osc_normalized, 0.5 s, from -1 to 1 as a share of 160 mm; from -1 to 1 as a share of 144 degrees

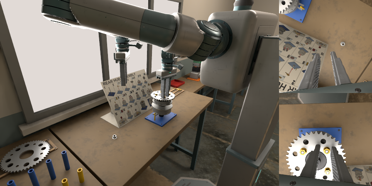R 354 73 184, 0 0 -100, 0 100 0, 27. L 439 315 297, 0 0 -100, -70 72 0, 27. Base. Camera -228 752 579, 71 -58 -40, -63 -78 1

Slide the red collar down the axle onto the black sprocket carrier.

[0.045, -0.062, 0.256, 0.004, 0.003, 0.024, 0.35, 0.001, 0.003, -0.002, 0.000, 0.000, 0.000, 0.58, -0.001, -0.003, 0.000]
